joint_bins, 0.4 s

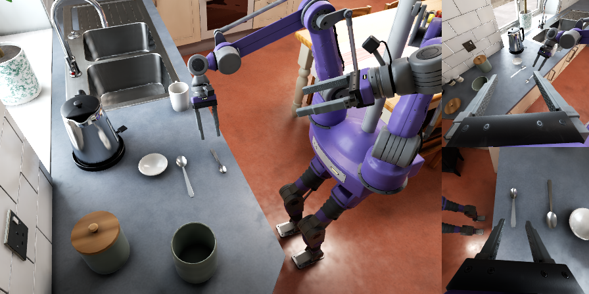R joints 7 18 104 35 85 82, 497 -103 73, 4 56 -83, 100 -4 2, 45. L joints 36 -27 62 65 73 88, 356 185 399, 69 -52 -50, -63 -77 -7, 80. Torso joints 287. Camera 722 642 839, -23 -64 -73, -94 34 -1

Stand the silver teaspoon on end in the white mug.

125 135 133 129 135 123 145 128 128 128 128 128 128 255 128
